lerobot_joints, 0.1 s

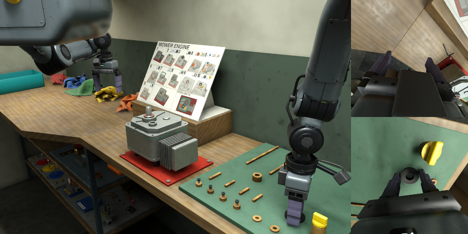R joints 59 87 -127 99 -22 -10 15, 170 -543 31, 0 0 -100, -99 15 0, 52. L joints 40 -7 25 59 -78 -111 61, 590 229 193, 0 0 -100, 0 -100 0, 94. Torso joints 657. Base. Camera -512 -499 521, 88 34 -34, 34 -94 -4
{"right_j1.pos": 59.1, "right_j2.pos": 86.8, "right_j3.pos": -127.5, "right_j4.pos": 99.1, "right_j5.pos": -22.0, "right_j6.pos": -10.0, "right_j7.pos": 14.5, "right_grip.pos": 55, "left_j1.pos": 40.3, "left_j2.pos": -6.8, "left_j3.pos": 24.9, "left_j4.pos": 58.9, "left_j5.pos": -77.5, "left_j6.pos": -111.3, "left_j7.pos": 61.0, "left_grip.pos": 100, "t1.pos": 656.5, "forward.pos": 0.0, "left.pos": 0.0, "turn_left.pos": 0.0}

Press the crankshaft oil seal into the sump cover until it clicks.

{"right_j1.pos": 59.1, "right_j2.pos": 86.8, "right_j3.pos": -127.5, "right_j4.pos": 99.1, "right_j5.pos": -22.1, "right_j6.pos": -10.0, "right_j7.pos": 14.5, "right_grip.pos": 43, "left_j1.pos": 40.3, "left_j2.pos": -6.8, "left_j3.pos": 24.9, "left_j4.pos": 58.9, "left_j5.pos": -77.5, "left_j6.pos": -111.3, "left_j7.pos": 61.0, "left_grip.pos": 100, "t1.pos": 656.5, "forward.pos": -0.1, "left.pos": -0.1, "turn_left.pos": 0.0}
